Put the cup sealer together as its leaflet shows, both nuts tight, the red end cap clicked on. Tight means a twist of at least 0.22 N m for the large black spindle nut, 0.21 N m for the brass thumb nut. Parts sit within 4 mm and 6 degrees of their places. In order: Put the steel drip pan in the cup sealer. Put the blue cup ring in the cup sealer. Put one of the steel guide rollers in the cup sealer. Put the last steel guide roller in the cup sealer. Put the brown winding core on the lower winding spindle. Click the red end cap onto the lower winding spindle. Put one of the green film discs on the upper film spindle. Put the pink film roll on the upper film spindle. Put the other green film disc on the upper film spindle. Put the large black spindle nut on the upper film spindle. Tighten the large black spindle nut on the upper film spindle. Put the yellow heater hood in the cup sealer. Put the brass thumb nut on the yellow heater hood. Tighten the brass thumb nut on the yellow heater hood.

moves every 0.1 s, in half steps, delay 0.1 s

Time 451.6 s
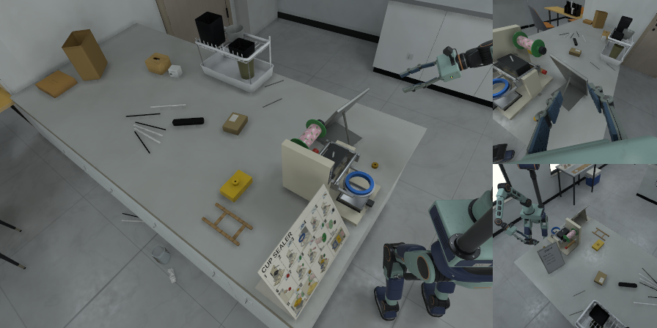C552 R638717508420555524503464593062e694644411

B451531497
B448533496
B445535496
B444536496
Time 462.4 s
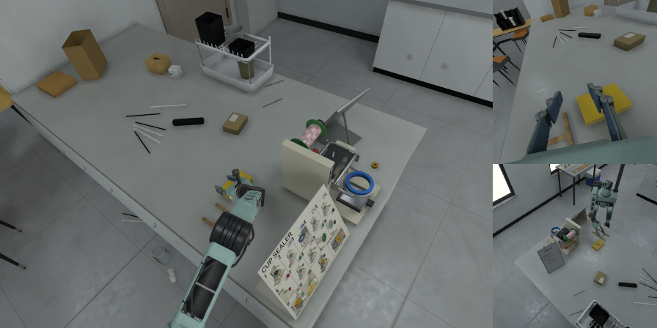C552 R437779439446555564576498565062e463682330

R513514511
hold
R500500500
hold
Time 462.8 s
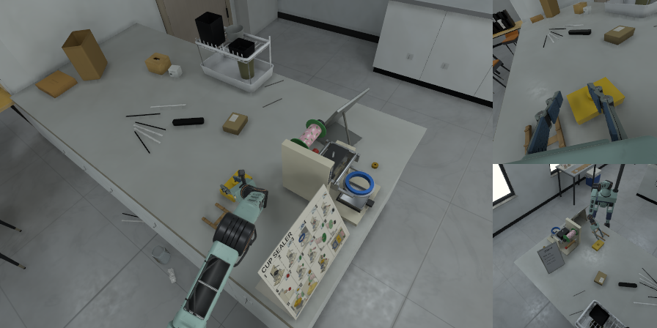C552 R441784441449555566579500561062e463686332

hold
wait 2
R511508515500502500500
R526518532
R531530542500502502500
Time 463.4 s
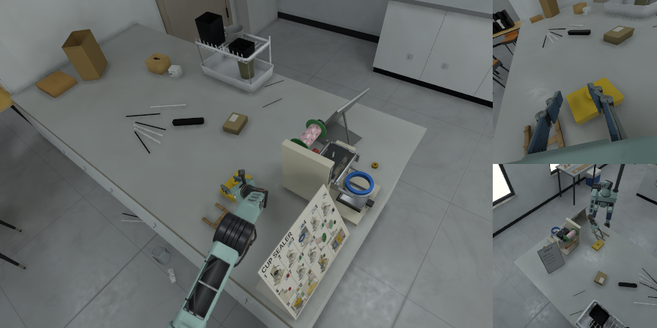C552 R442784443450555567580500560062e463687333

R527536542
R510542535500502500500
R496546524
R489538515
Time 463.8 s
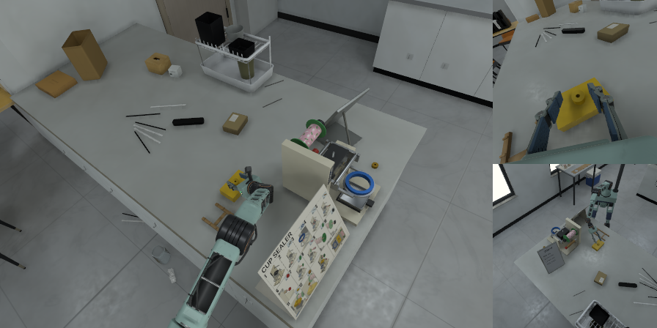C552 R447791450450555566580501560062e462700338

R491526509
R498512506
R500504502
hold
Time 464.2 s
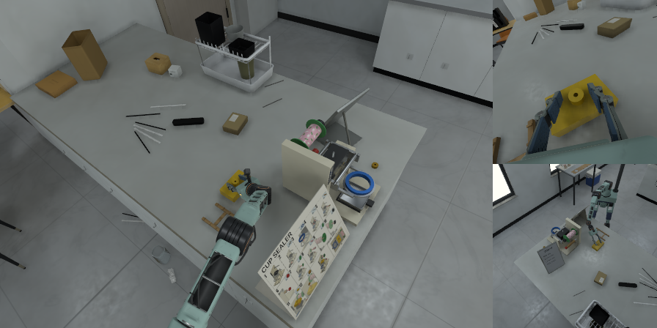C552 R445799454450555567580501559062e461706340

R500500500500502500460
R500500500500502500460
R500500500500500500460
R500500500500500500464
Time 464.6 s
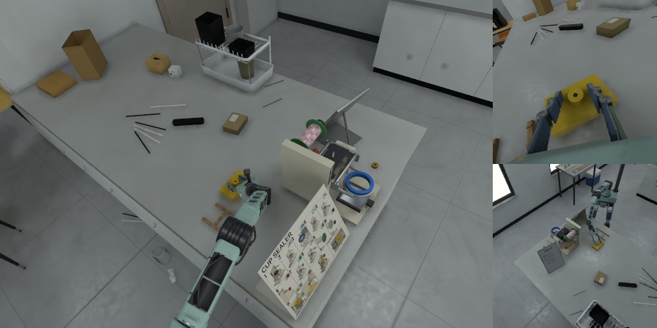C552 R445799454451555567581500559054e461706340

hold
hold
hold
hold
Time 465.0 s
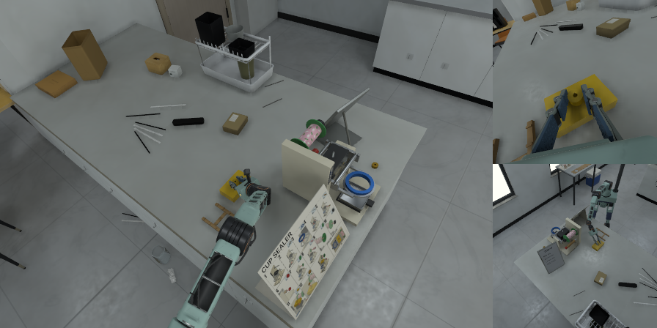C552 R445799454451555567581500559032e461706340

R500474498
R496444496
R487420487500498500500
R473416476
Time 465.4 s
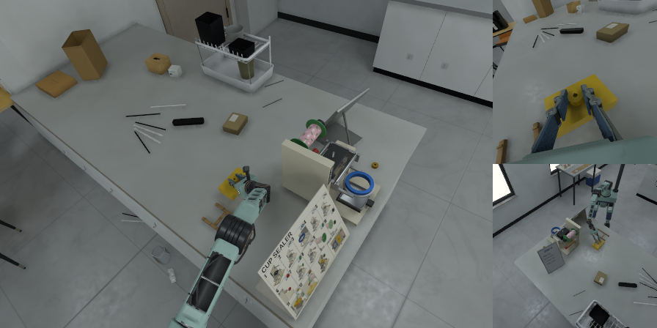C552 R444791453451555568581500558032e461700339

R460418463
R449422453500496500500
R445424448
R447424449
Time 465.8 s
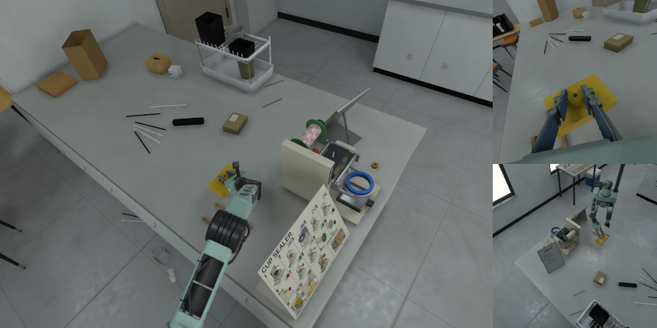C552 R435773444451555567580500559032e459681332

R451424449
R451420447
R455420445
R455420445
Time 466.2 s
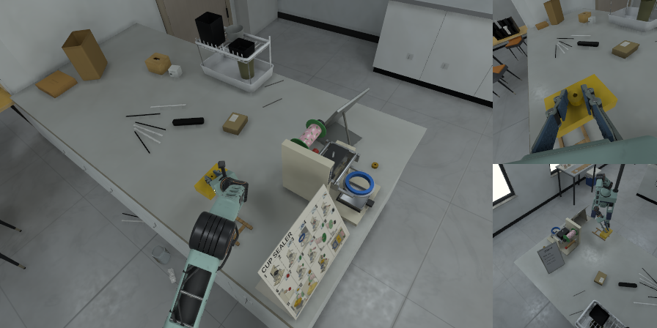C552 R424756433450555567580500560032e455662321

R455420447
R455420447
R457420445500498502500
R455418443
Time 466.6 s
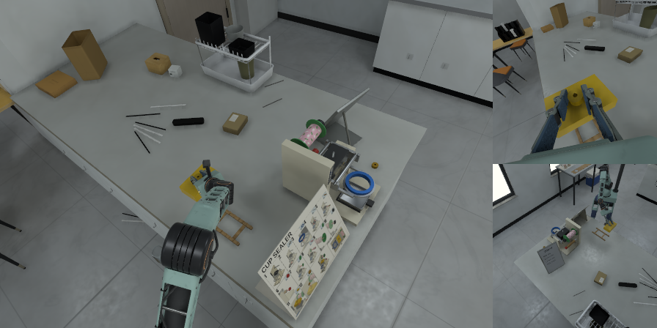C552 R415739420450555567580500560032e446647307

R453420445
R451424447
R447430449
R443440452
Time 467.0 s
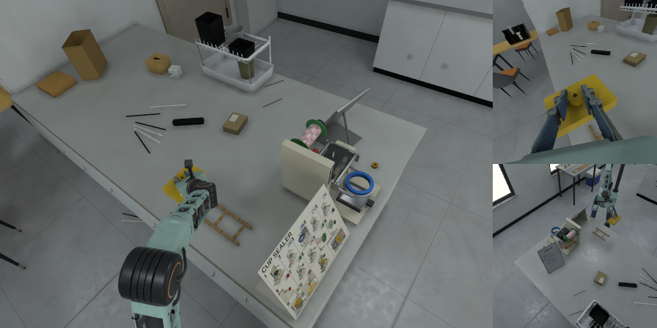C552 R405722408450555567580500560032e434636290

R450456465
R463472478
R483488491
R494496498
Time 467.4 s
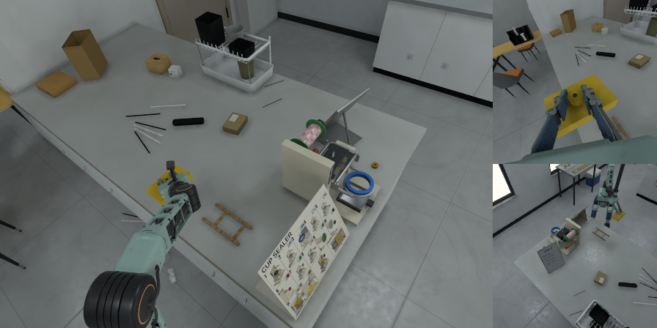C552 R395714401450555567580500560032e425632279

hold
R500500500
hold
B498498500
B496494500
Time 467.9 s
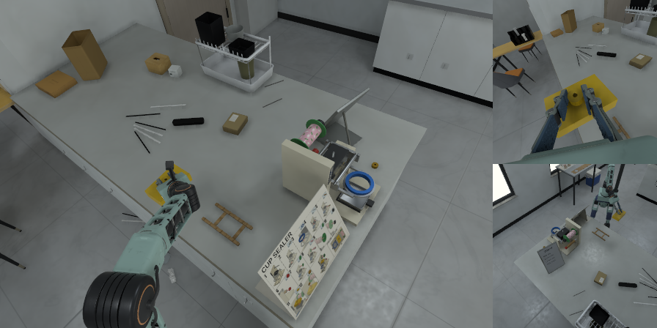C552 R395714401449555566580500560032e425632278

B493490500
B490485501
B488481501
B485478501
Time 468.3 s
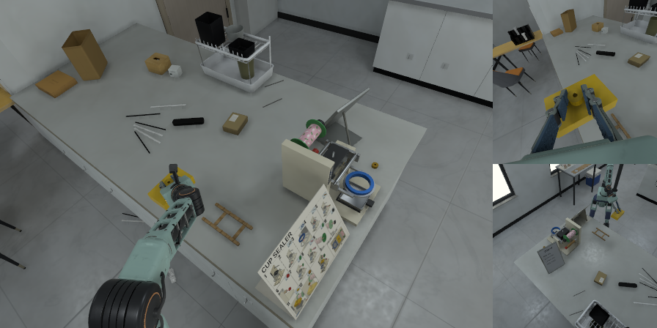C552 R399714398449555566580500561032e428632275

B483476501
B480472501
B479469501
B478467501
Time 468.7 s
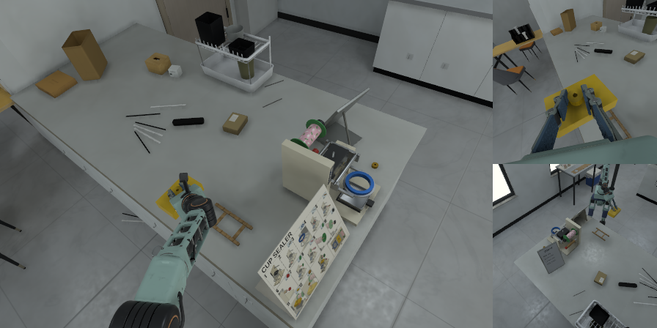C552 R409714387449555566579500561032e438632266

B476465501
B475464501
B474463502
B474463502
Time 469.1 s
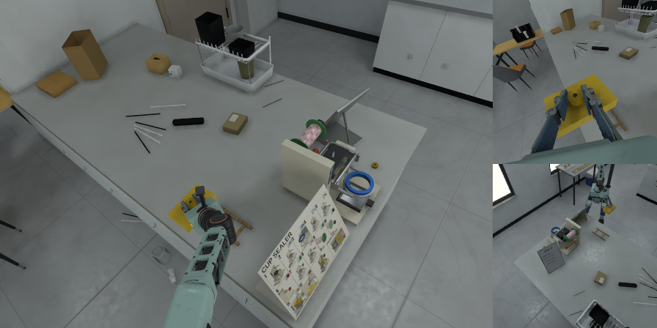C552 R421714376449555566579500561032e451632254

B474462501
B475462501
B475464501
B476465501
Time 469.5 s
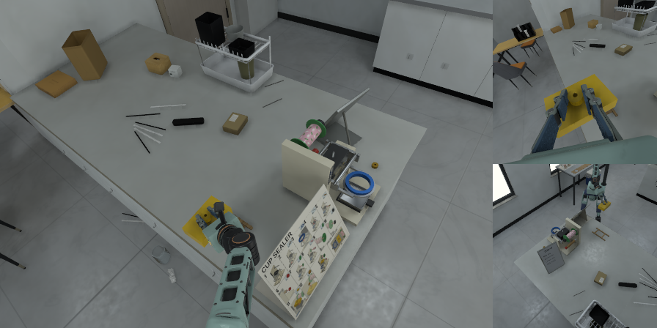C552 R437714360449555566579500561032e466632240

B477467501
B479469502
B481472502
B482474501
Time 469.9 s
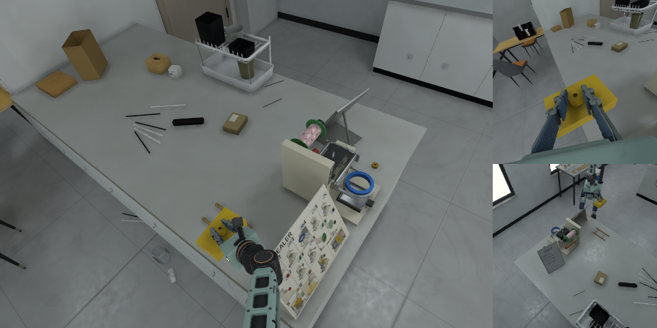C552 R449714349448555565579500562032e479632228

B484477500
B487481500
B490485501
B493490501
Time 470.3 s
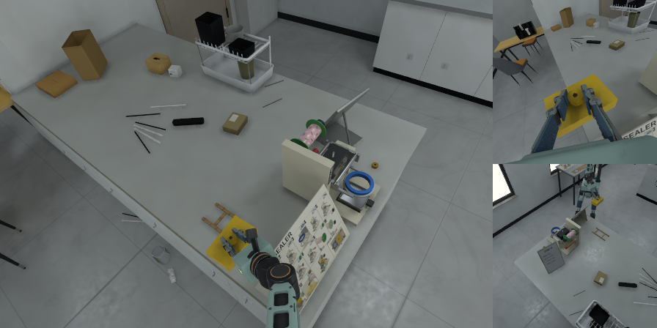C552 R457714341448555565579500562032e488632220

B496494500
B498497500
B500497500
B502494500
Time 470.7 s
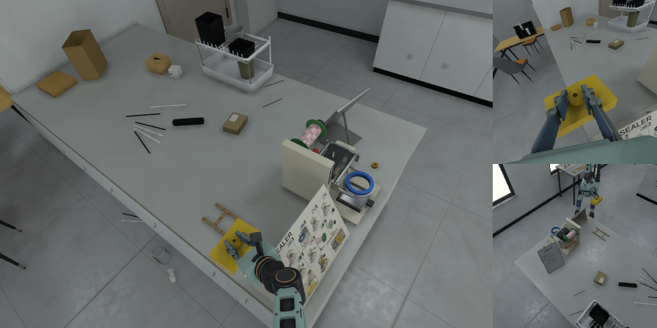C552 R459714339448555565578500562032e491632217

B503489500
B504485500
B505481500
B505478500
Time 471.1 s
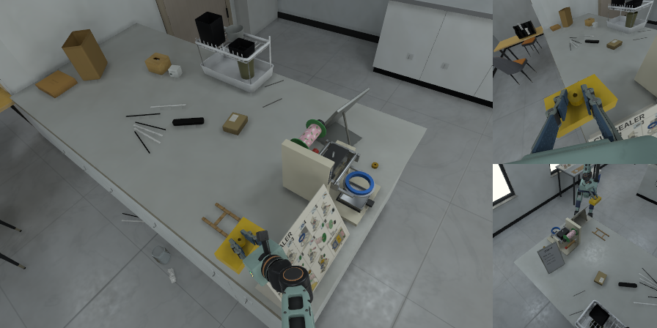C552 R464714340448555565578500562032e495632218

B506474500
B508471500
B509468500
B509466500
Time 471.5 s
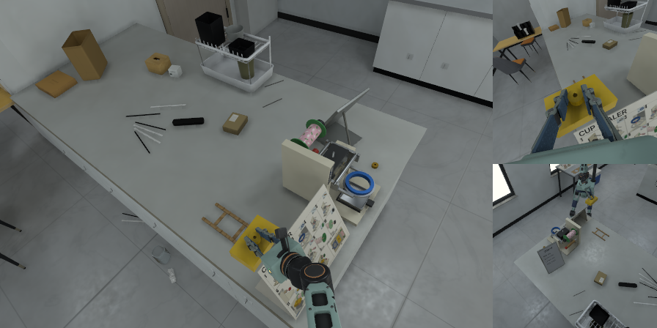C552 R475714341448555565579500562032e506632219

B509465500
B509464500
B509463500
B510463500
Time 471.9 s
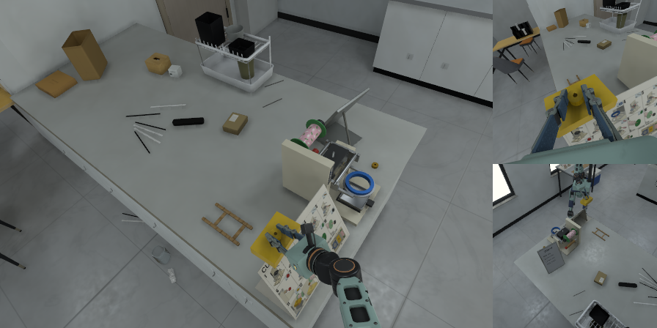C552 R490714343448555565578500562032e522632221

B510463500
B510463500
B509465501
B509467501
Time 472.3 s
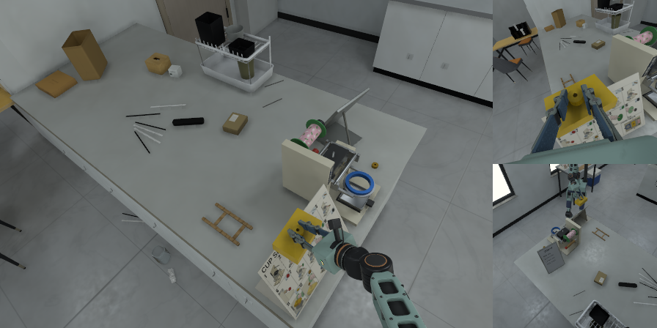C552 R509714345448555565578500562032e539632223

B508469500
B507472500
B506475500
B506479500
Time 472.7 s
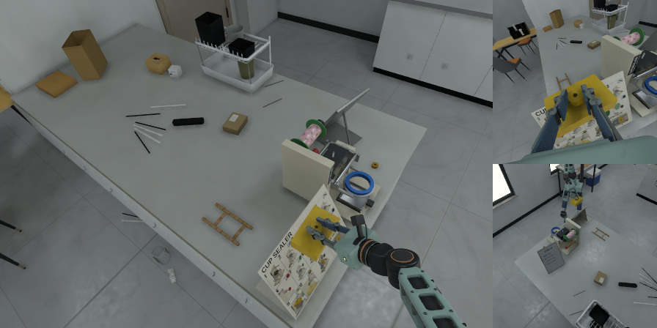C552 R523714347448555565578500562032e553632225

B505483500
B504486500
B502490500
B501495500
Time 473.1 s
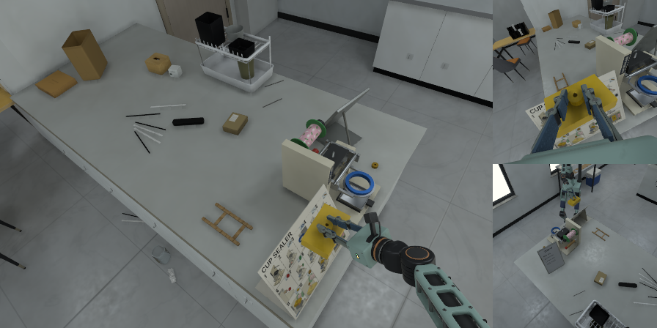C552 R529714348448555565578500562032e562632226

B502498500
B507497500
B514494500
B521490500
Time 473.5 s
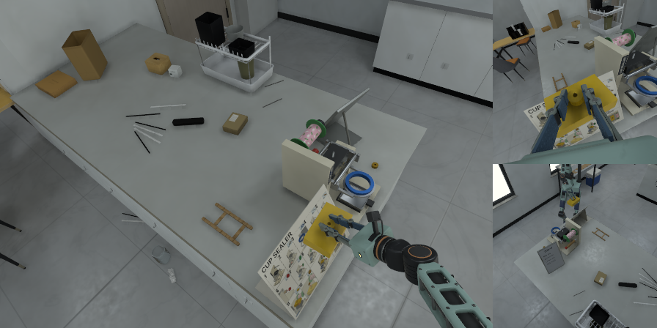C552 R532714349448555565578500562032e563632227

B529486500
B536482500
B542479500
B548477500
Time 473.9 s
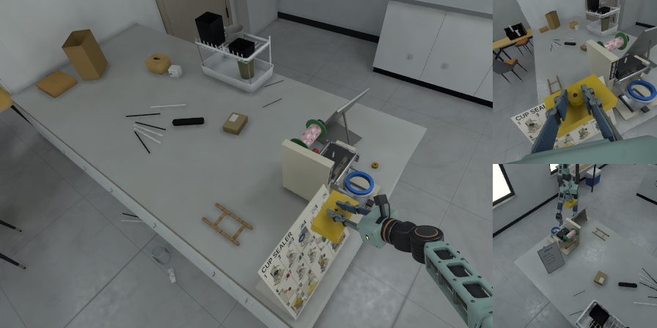C552 R540714362448555565578500562032e571632238

B552475500
B556473499
B559472499
B561471500
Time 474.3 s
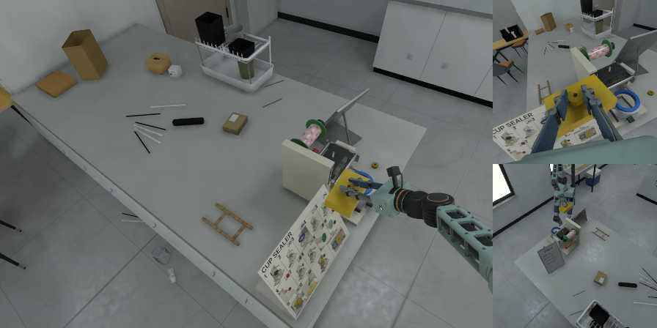C552 R553714381448555565579500562032e585632259

B563470500
B563470500
B562471500
B560471500
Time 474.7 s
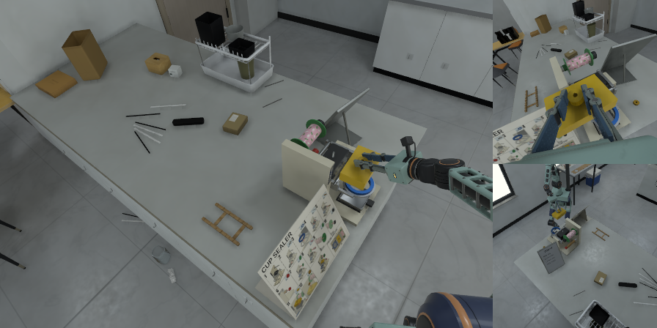C552 R572714410448555565578500562032e601632284

B557472500
B554474500
B549477500
B544479500
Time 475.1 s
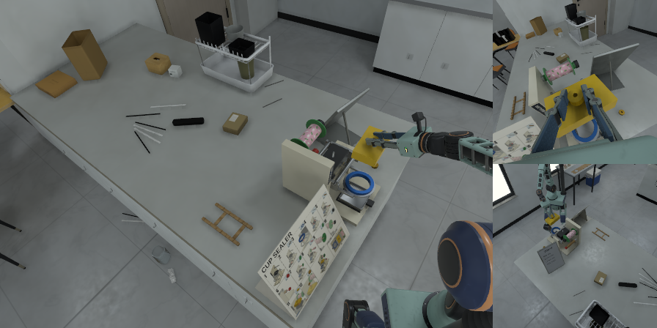C552 R587714433448555565578500562032e617632308

B539481500
B533484500
B525488500
B517492500
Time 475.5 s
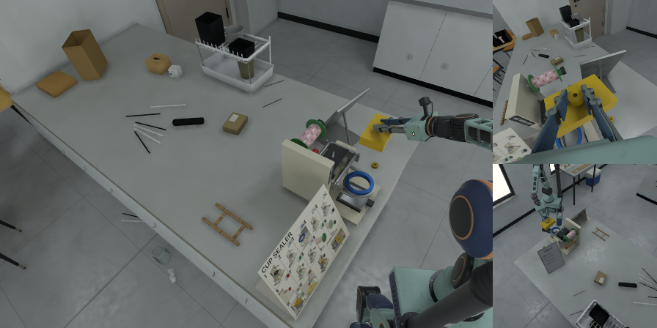C552 R597714448448555565578501562032e628632324

B510496500
hold
hold
hold
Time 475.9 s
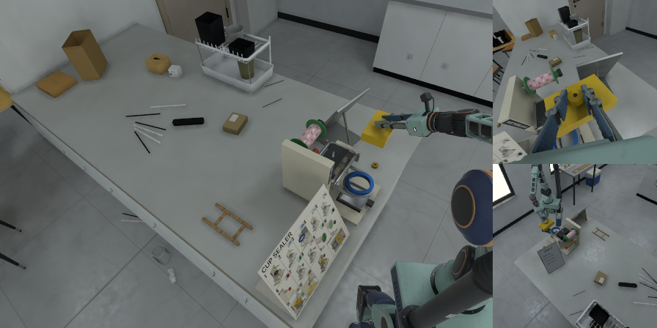C552 R598714451448555565578500562032e630632329

hold
hold
R479498491500504500500
R457500479500508500500
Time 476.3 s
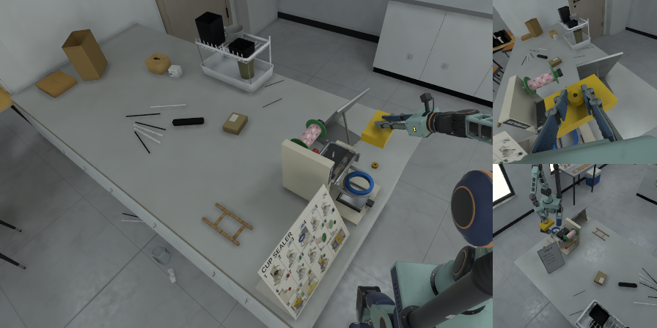C552 R598714451448555566579500562032e630632329

R434508474
R419518475
R415528479
R417534479
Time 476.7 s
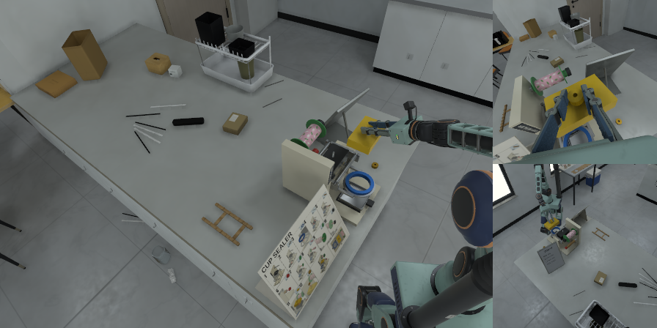C552 R585716446451555567581500559032e626631325

R417538481500500500500
R421542487
R428544503498500500500
R437542518
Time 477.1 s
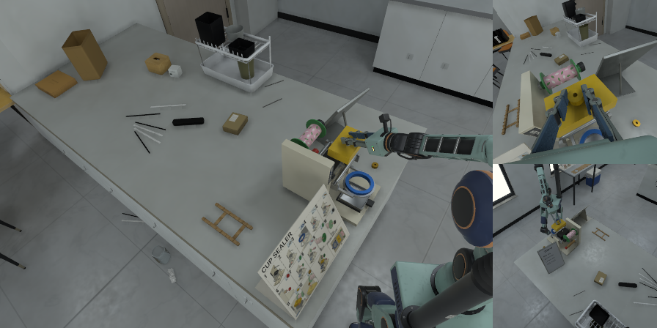C552 R565725442451556567581500559032e625632330

R454532523
R473520518
R489506511
hold
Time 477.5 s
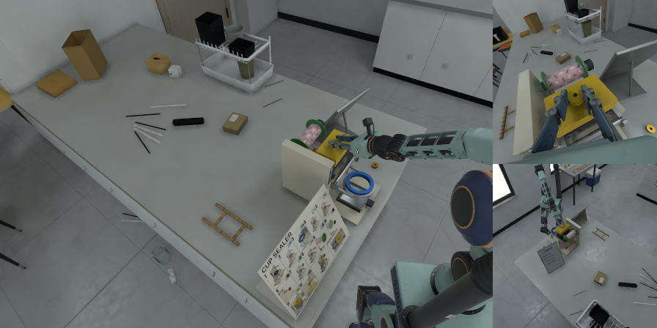C552 R556732447451556567581500559032e622635341

hold
R500498500
hold
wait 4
R504512500
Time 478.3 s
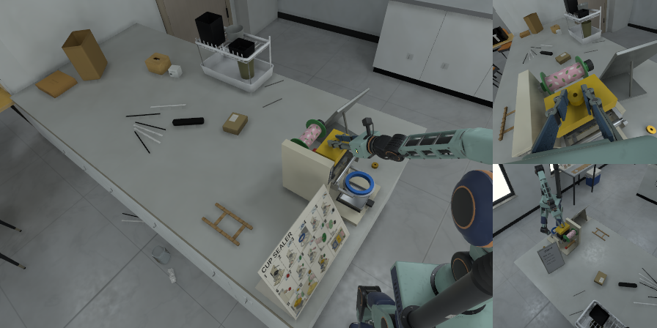C552 R556732447451556567581500559032e622635341

R506528500502500500500
R504540500502500502500
R502542500
R500534500
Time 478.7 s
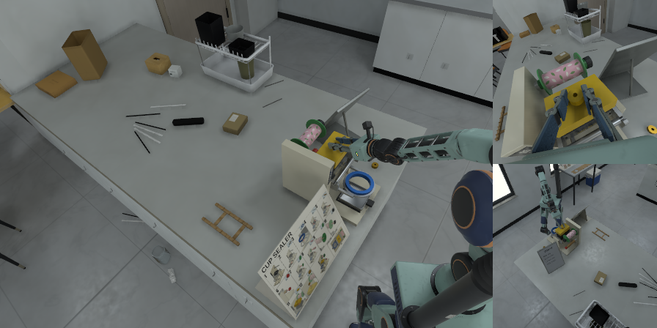C552 R557737447451555568581500559032e620636345

R500524500
R500520500
R500522498
R500522498
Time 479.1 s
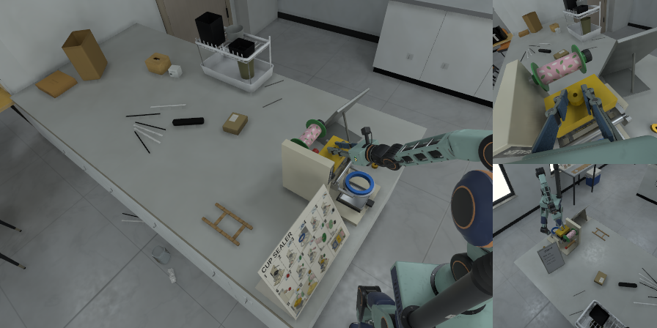C552 R557743447451555568581500559032e618638349

R500522500
R500522500e483508513
R500520500e483508511
R498518500e491508511
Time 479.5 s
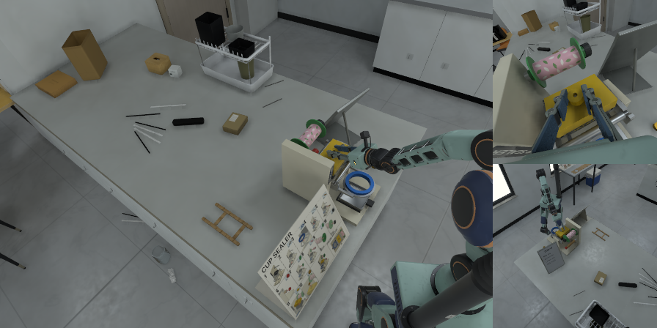C552 R557748447451555568581500558032e616640352

R500518500e495508512
R500510500e497504508
hold
hold
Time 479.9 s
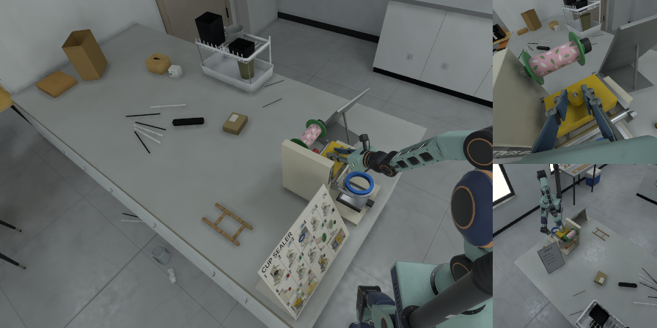C552 R557751447451555568581500558032e614642355

hold
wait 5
R500502500500500500522
hold
hold
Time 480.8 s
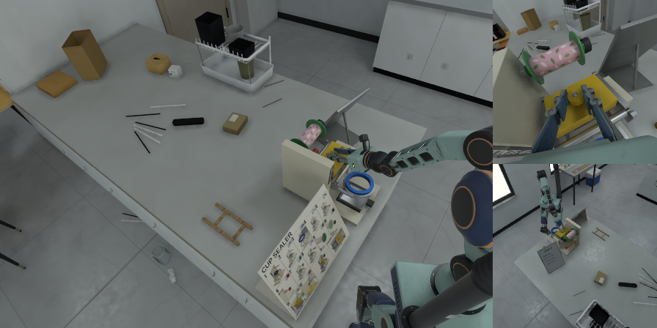C552 R557752447451555568581500559033e614641355

hold
hold
hold
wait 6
R509482485
